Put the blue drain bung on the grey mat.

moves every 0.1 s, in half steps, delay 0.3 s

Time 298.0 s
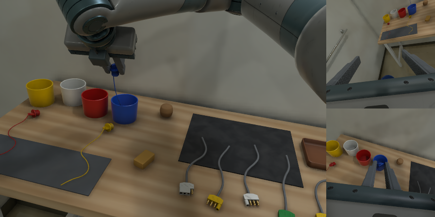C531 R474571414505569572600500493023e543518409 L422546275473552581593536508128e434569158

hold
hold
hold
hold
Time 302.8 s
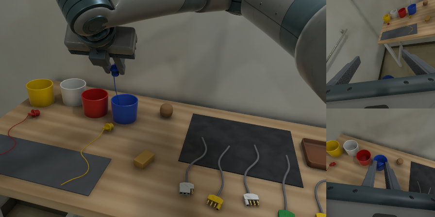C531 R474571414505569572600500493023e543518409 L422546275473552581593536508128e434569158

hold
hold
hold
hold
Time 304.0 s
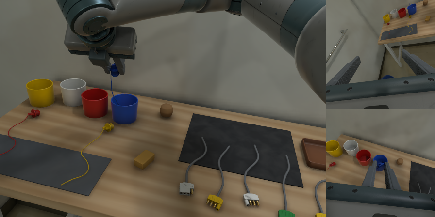C531 R474571414505569572600500493023e543518409 L422546275473552581593536508128e434569158

hold
hold
hold
hold
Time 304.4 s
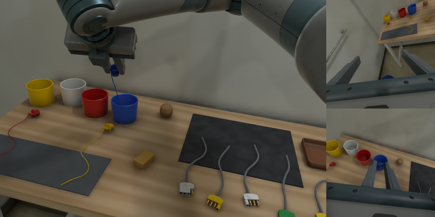C531 R474571414505569572600500493023e543518409 L422546275473552581593536508128e434569158

hold
hold
hold
hold
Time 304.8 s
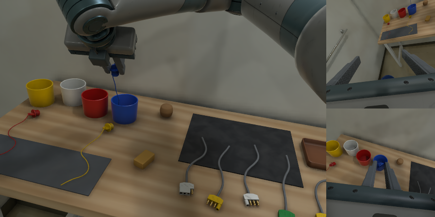C531 R474571414505569572600500493023e543518409 L422546275473552581593536508128e434569158

hold
hold
hold
hold
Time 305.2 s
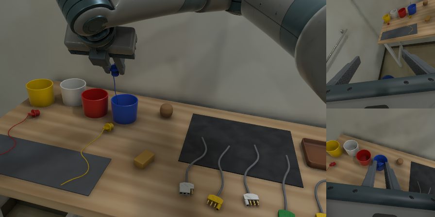C531 R474571414505569572600500493023e543518409 L422546275473552581593536508128e434569158

hold
hold
hold
R495510479
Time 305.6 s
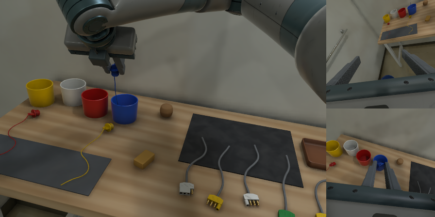C531 R474571414505569572600500493023e543518409 L422546275473552581593536508128e434569158

R490524460
R484540444e441496489
R482552437e434484486
R484560438e427476481
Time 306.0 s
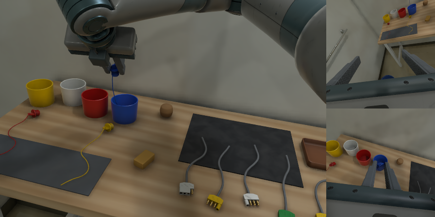C531 R474571414505570572600500493023e543518409 L422546275473552581593536508128e434569158

R486566442e427484481
R488568446
R489574452
R489578457
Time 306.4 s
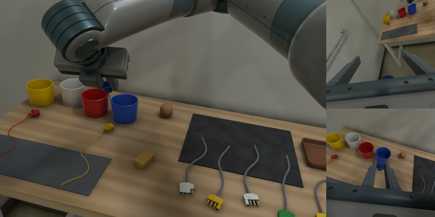C531 R471579405505569572600500493023e533517407 L422546274473552581593536508128e433569158

R490578463
R492574467
R496568472
R495562479
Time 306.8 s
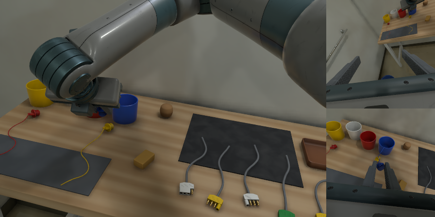C531 R468591397506569572600500492023e522518405 L422546274473552581593536509128e434569158

R498556483
R497550488
R498542489
R500534493e483512492
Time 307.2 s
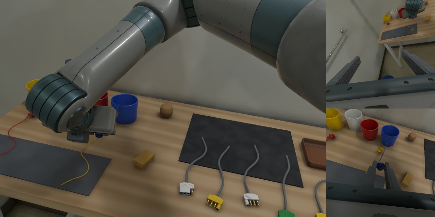C531 R467603392506569572600500492023e516524402 L422546274473552581593536509128e434568158

R502526494
R501514496
hold
R501502498
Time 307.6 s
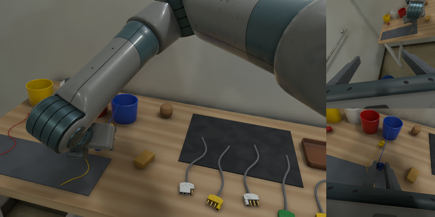C531 R466611391506569572600500493023e513528401 L422546274473552581593536508128e434569158

hold
hold
hold
hold
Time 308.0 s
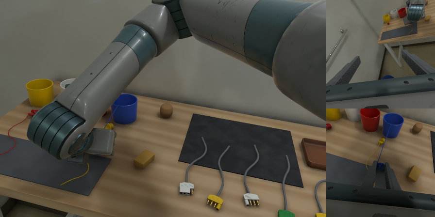C531 R466613391505569572600500493023e512529400 L422546274473552581593536508128e434569158

hold
hold
hold
hold
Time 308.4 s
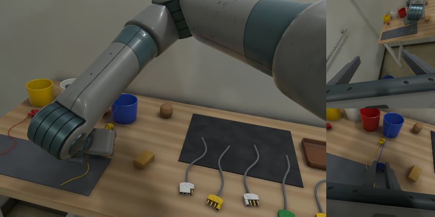C531 R466614391505569572600500493023e512529400 L422546274473552581593536508128e434569158

hold
hold
hold
hold
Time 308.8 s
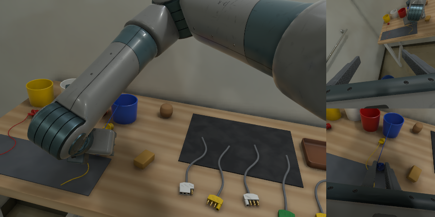C531 R466614391505569572600500493023e512529400 L422546274473552581593536508128e434569158

hold
hold
hold
hold
